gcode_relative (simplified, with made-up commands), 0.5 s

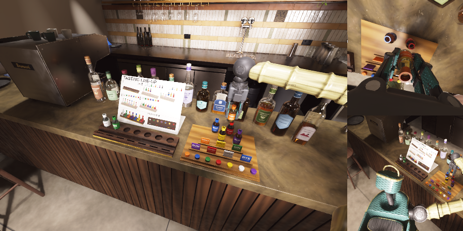R 650 -481 179, -1 -1 -100, -57 -82 1, 35. Base. Head -16 36. Camera 135 -29 616, 78 -22 -59, -27 -96 0

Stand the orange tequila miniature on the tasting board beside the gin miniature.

G91 G1 X42.1 Y115.0 Z-13.6 A0.0 B0.0 C0.0 S24.3
